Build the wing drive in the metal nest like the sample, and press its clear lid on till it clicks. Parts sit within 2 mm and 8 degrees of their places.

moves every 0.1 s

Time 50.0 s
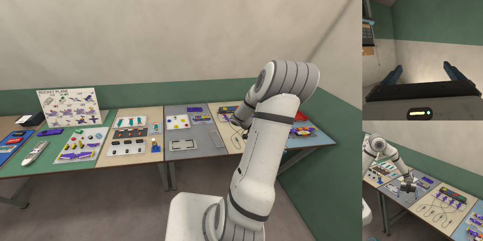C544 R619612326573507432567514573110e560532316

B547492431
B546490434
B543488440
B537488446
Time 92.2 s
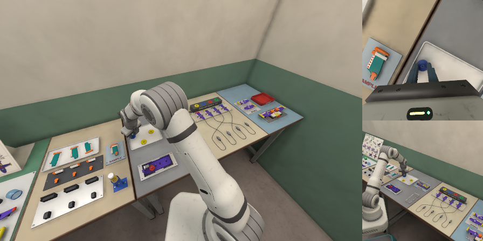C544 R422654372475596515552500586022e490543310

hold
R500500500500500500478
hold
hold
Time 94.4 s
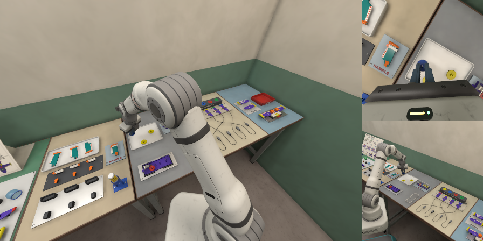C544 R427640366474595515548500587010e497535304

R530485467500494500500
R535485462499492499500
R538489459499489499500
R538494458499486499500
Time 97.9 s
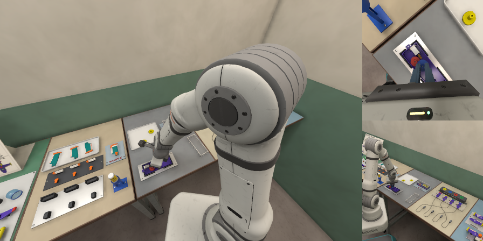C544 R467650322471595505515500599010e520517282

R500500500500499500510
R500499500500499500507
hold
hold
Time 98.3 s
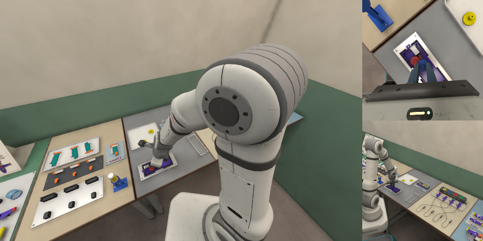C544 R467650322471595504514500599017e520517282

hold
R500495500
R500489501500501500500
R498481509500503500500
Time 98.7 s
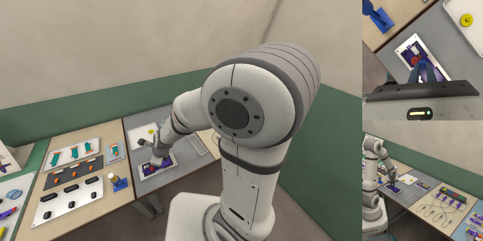C544 R467647323471595505515500599017e522517281

R495477520499507499503
R490475535499511499500
R487477546499516499506
R485483553499522498500
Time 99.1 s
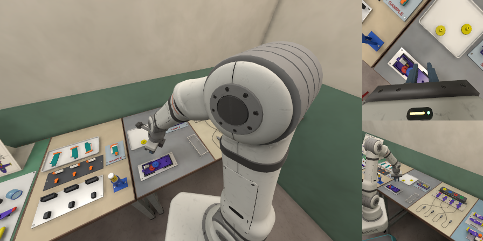C544 R463637339473596508533501594023e523517282

R484490556499528498500
R484498557500530498500
R485505557500530498500
R485513555500524499500
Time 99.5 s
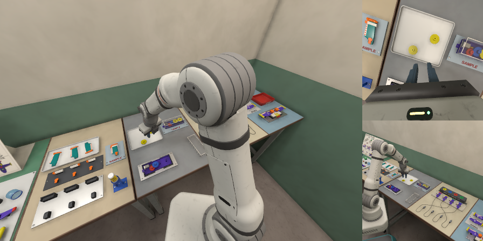C544 R456637363482597517569500572023e514523294

R485519551500517500503
R488521542501511500500
R490519532501507500500
R494513521501504500500
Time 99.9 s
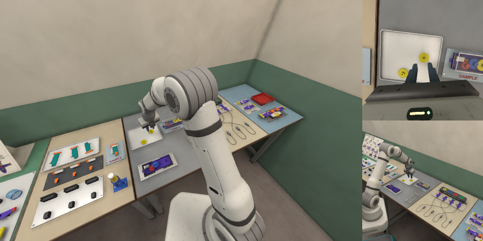C544 R451645380485597519579500561026e505533308

R496508513500503500500
R498504506
hold
hold
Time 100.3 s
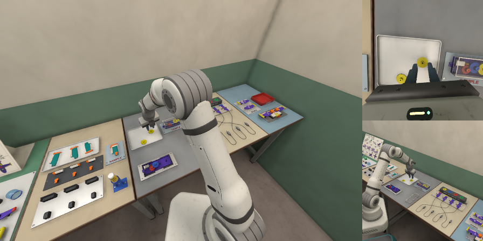C544 R450647382486597519581500559026e503536311

hold
hold
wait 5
R500506500500500500496
R499513501
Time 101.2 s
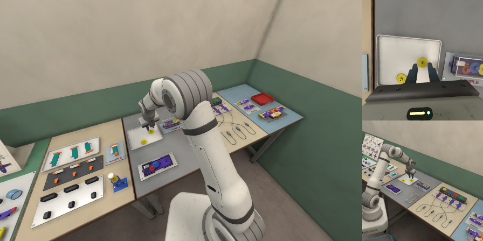C544 R450647382486597520580500559026e503536311

R498516501
R498515501
R499511501
R500506501
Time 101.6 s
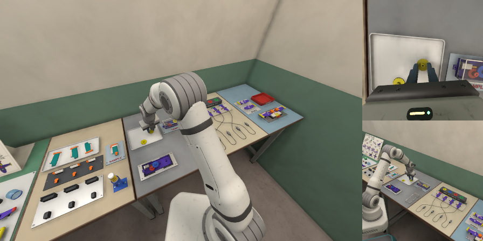C544 R450653383486597519580500559022e501539314

R500502500
hold
R500500500500500500478
hold
hold
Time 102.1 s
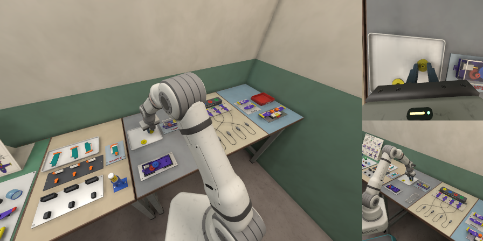C544 R450654383486597519580500559022e501539314

hold
hold
hold
hold
R500495500
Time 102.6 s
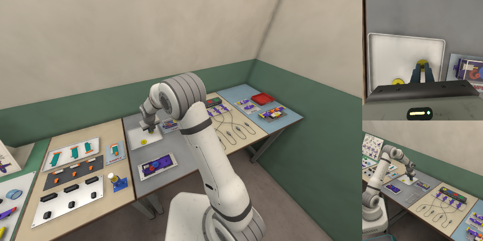C544 R450654383486597519580500559010e501539314

R500490500
R501482499
R501477499
R500478500
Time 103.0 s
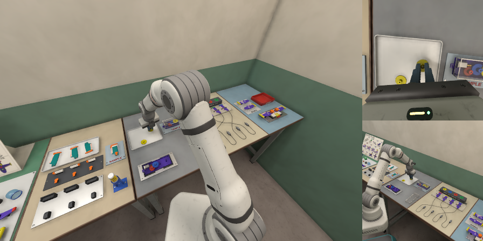C544 R450647383486597520580500559010e503536311

R500484500
hold
R500497500
hold
hold
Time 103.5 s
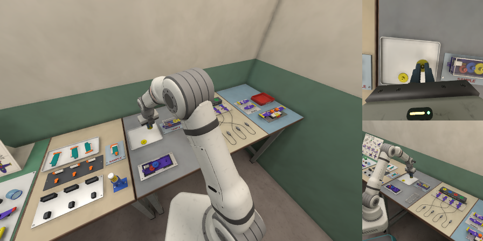C544 R450643383486597519580500559010e504535310

R503497493500499500500
R506493484500497500500
R510487473500496500500
R514484465500494500500
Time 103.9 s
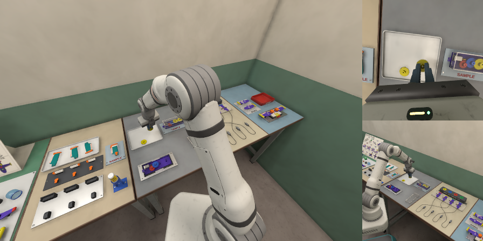C544 R452640376485597519578500562010e507530305

R519484455500491500500
R522487446500488500500
R523493441499484500500
R523500441499483500500
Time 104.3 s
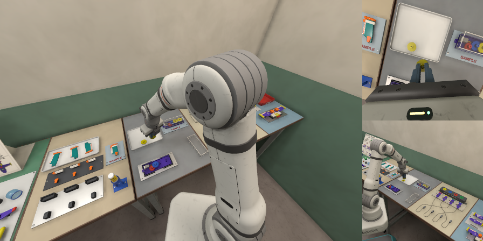C544 R461635355481597517566500575010e517520290

R523509443499484500500
R522515445500487500500
R518517454500490500500
R514515465499493500500
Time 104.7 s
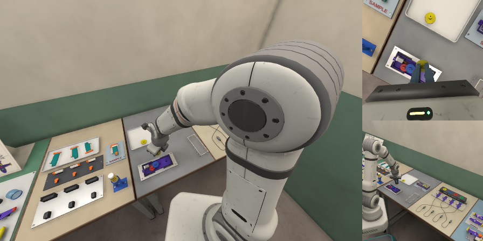C544 R470641332478597513550499586010e525516278

R510512477499496499500
R506508486500498499500
R503504493500499500500
hold
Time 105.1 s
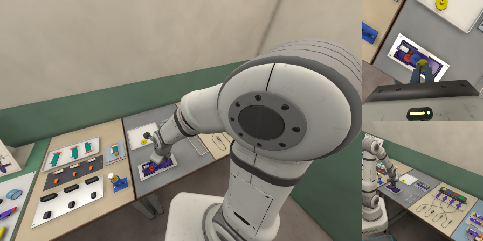C544 R473644325478597512547500589010e526515276

hold
hold
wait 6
R499501499
R498503499
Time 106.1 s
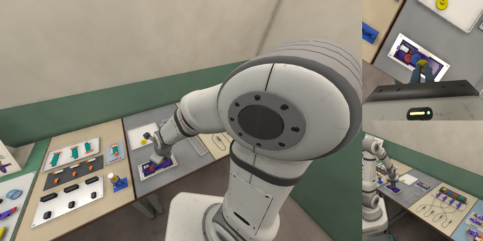C544 R473645325478597512547500589010e526515276

R498505499
R499505500
R500505500
R501505500
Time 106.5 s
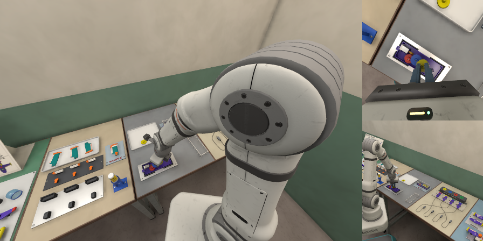C544 R472647324478597512546500589010e524516278

R500505500
R500505500
R500505500
R500505500
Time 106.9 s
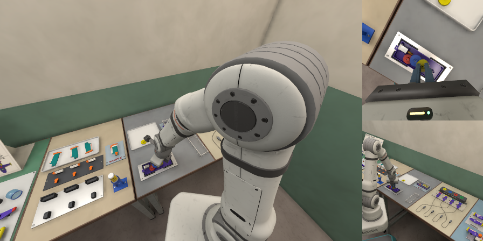C544 R473649324478597512547500588010e522516279

hold
R500500500
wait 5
R500500500500500500510
R500500500500500500507
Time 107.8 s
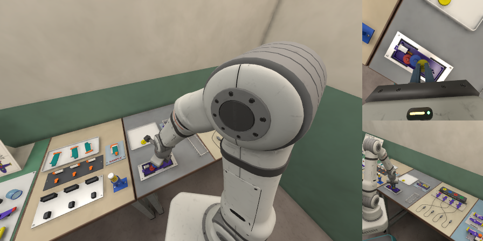C544 R473649324478597512547500588012e522516280

hold
hold
R500499500
R500495500
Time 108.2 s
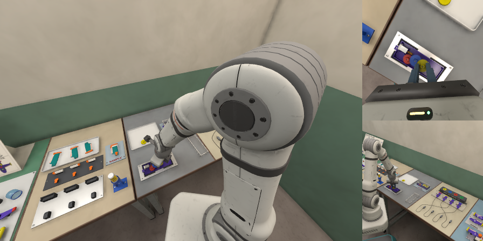C544 R473649324478597512547500588017e522516279

R500490501
R495483506500501500500
R489479513499502500504
R479478524499504500500
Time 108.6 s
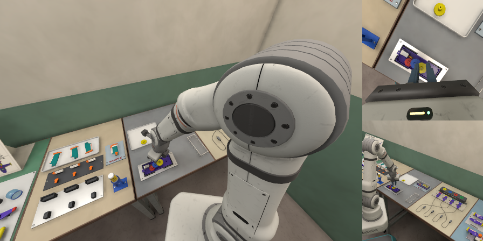C544 R469642328478597511548501588017e525515277

R471481534500507499508
R465489541500512499500
R464497542500516500500
R465506542500515500500
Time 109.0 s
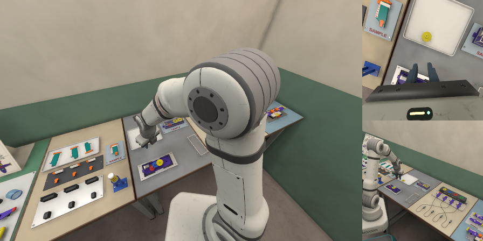C544 R455638345482597515564500577025e516519285

R467514539500511500500
R472519533500507500500
R479518525501504501500
R486513516501502501500
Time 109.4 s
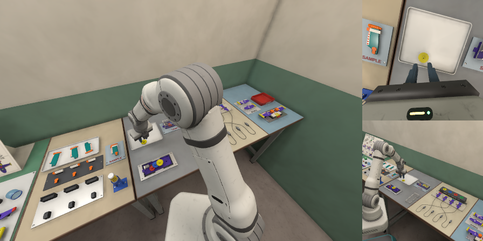C544 R444645358483597516571500571025e504528298

R491509510
R496505505
hold
hold
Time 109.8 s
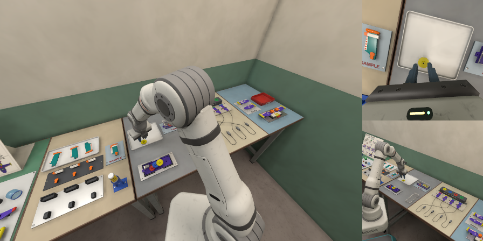C544 R442647360483597517571500570025e502530300

hold
hold
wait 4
R500506501500500500497
R500513502
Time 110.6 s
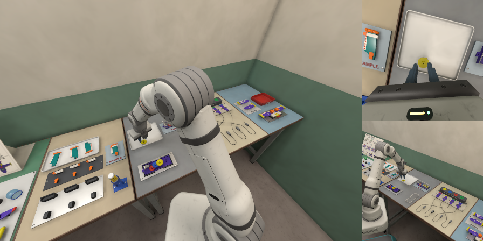C544 R442648361483597517571500570025e501531301

R500516502
R499515502
R500510501
R500506500
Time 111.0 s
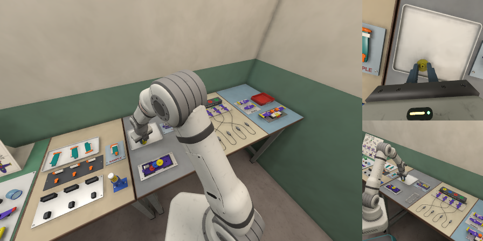C544 R442654361483597517571500570022e499533303

R500502500
hold
R500500500500500500478
hold
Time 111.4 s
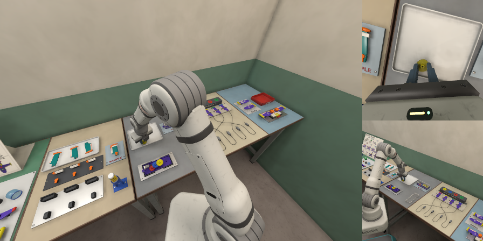C544 R442654361483597517571500570022e499534304

hold
hold
hold
hold
R500499500
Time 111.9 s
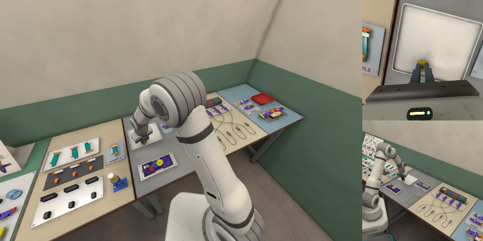C544 R442654361483597517571500570010e499534304

R500495500
R500490500
R500482500
R500476500
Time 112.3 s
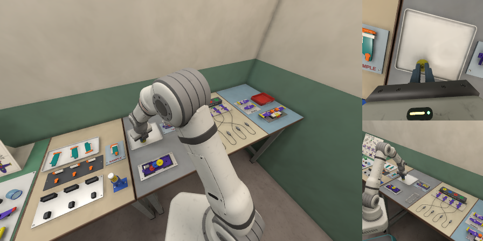C544 R442649361483597517571500570010e500532302

R500478500
R500485500
R500493500
R500497500
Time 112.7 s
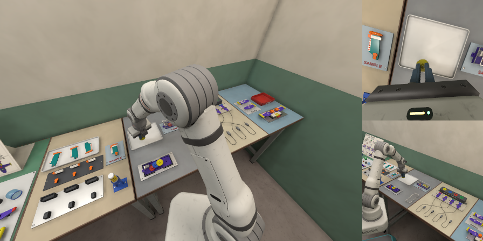C544 R442643361483597517571500570010e503529299

hold
hold
R506496495
R513492489500501500500
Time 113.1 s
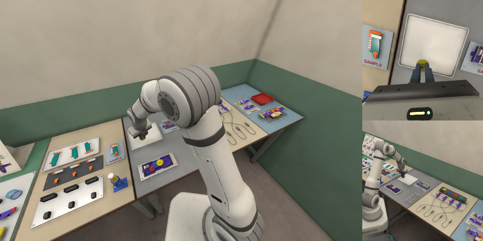C544 R444642360483597517571500570010e504529298

R523488481
R531486474
R540487466500501500500
R546491461500502499500
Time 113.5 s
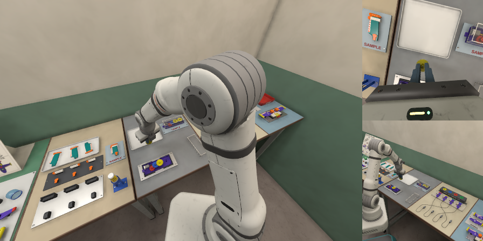C544 R458637348483597517572500569010e514521289

R548501459500502499500
R547510460499502500500
R540515467499502500500
R531515474
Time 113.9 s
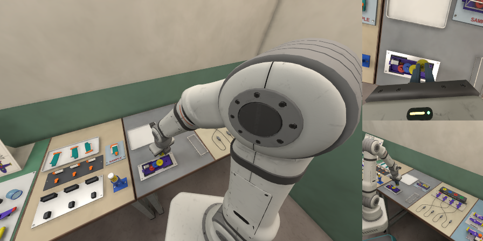C544 R476641332484597518574500567010e526515277

R520512483500501499500
R512508490
R505504495
hold
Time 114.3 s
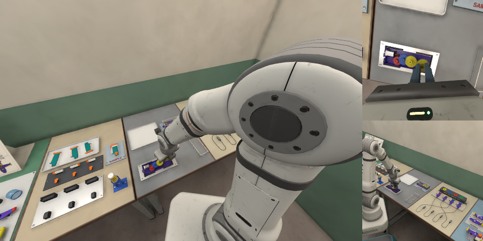C544 R481644328484597518575500566010e528515275

hold
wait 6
R500501500
R500503500
R500505499
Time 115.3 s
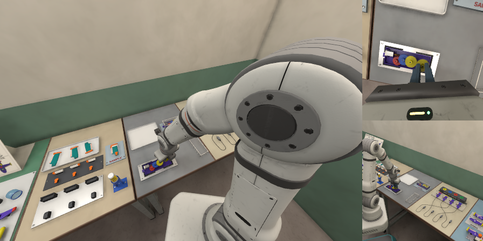C544 R481645328484597518575500566010e528515275

R500505499
R500505500
R500505500
R500505500
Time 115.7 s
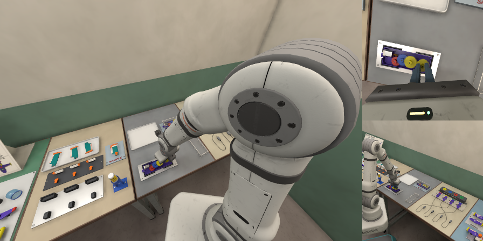C544 R481648328484597518575500566010e526515277

R500505500
R500505500
R500505500
R500504500
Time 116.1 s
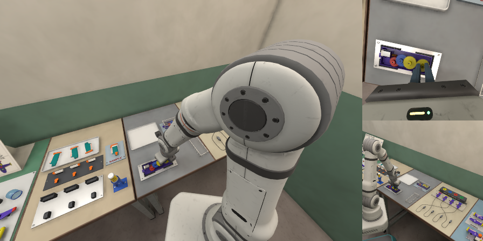C544 R481649328484597518575500566010e524516279

hold
R500500500
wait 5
R500500500500500500510
R500500500500500500507
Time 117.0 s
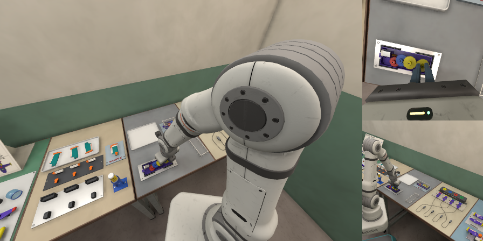C544 R481649328484597518575500566011e524516279

hold
hold
R500497500
R500492500
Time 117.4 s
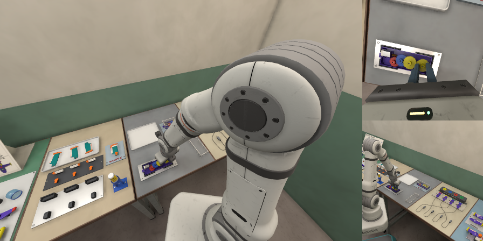C544 R481649328485597518575500566017e525516278

R505485502500501500507
R514479506499503500500
R527477513499505499524
R540478519499508499500
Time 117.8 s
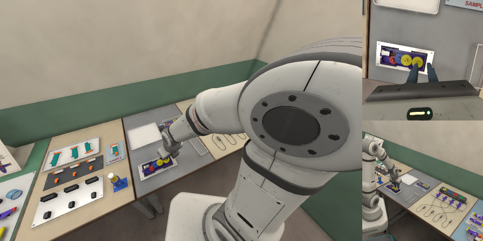C544 R487641331485597518577500563026e532514272

R549484522499507498531
R554491523498503497500
R555497524498500497530
R555502524497499498500
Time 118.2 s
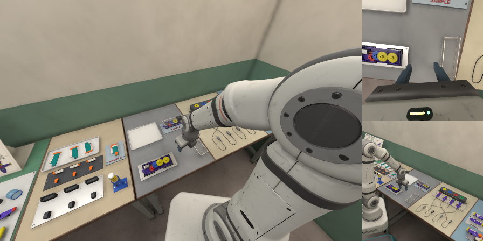C544 R508636340489598516581500559062e538513270

R550506522498501499500
R541510518499506499500
R529510513500508499500
R519508509500506499500
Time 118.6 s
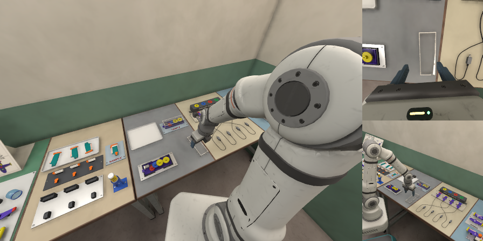C544 R525640348490598514584501554074e539514277

R510506504500504499500
R504503501
hold
hold
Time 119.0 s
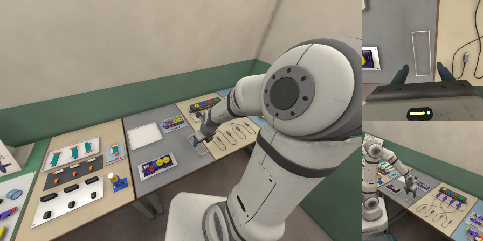C544 R528641349491599515586500551074e540514279

hold
hold
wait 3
R498506503500500500493
R496514506500501500500
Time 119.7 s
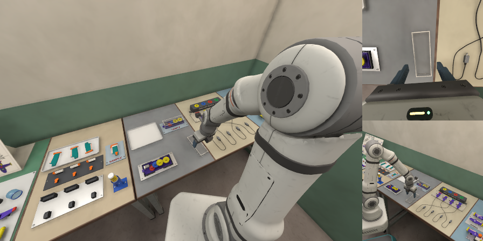C544 R528643350491599515586500551071e539515280

R495522509
R495525509
R496523507
R497518505
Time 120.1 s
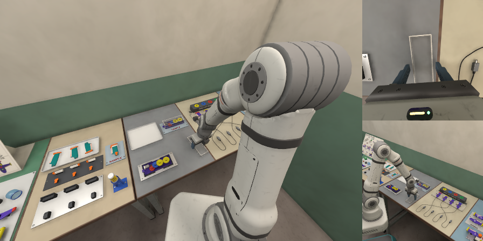C544 R526653353491599514587500550067e538518292

R498511503
R499506502
hold
hold
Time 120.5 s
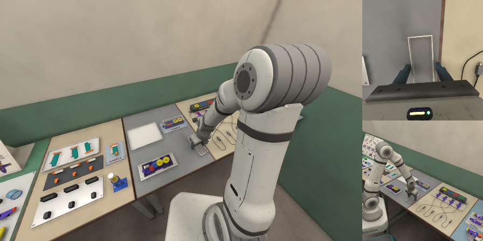C544 R525655354491599515587500550067e537519296

R500500500500500500460
R500500499500500500460
R500500500500500500460
R500499500500500500460
R500500500500500500460
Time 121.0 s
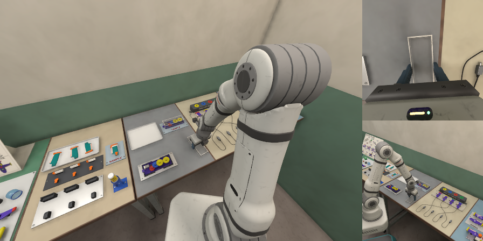C544 R525655354491599515587500550054e537519296

R500500500501500500490
R500499500500500500490
R500495500500500500490
R500489500
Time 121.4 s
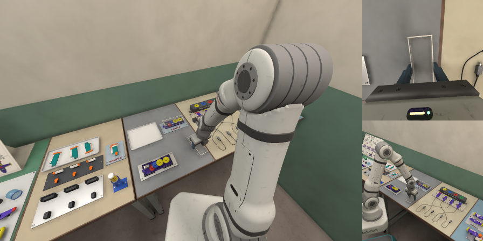C544 R525654354491599515587500550053e537519295

R500480499
R500474499
R500471500
R500472500
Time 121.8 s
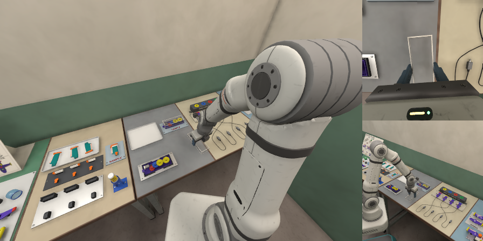C544 R525644354491598515587500550053e538516286

R500478500
R500485500
R500493501
hold
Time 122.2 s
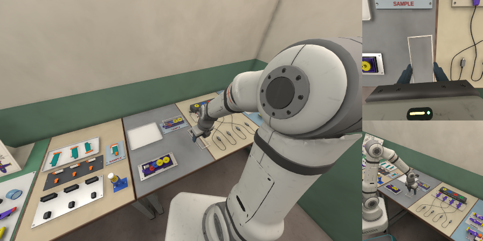C544 R525637354491598515587500550053e539515280

R500500500
hold
R499500499
R494500497500495500500
